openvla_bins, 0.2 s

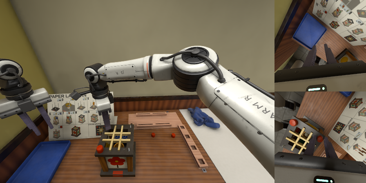R -146 158 482, 0 87 50, -43 -45 78, 32. L -396 158 422, 0 87 50, 66 -38 66, 32. Base. Camera 1375, 0 -87 -50

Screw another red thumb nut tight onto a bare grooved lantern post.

128 129 128 128 54 85 63 128 128 128 128 128 128 63 128 128 128
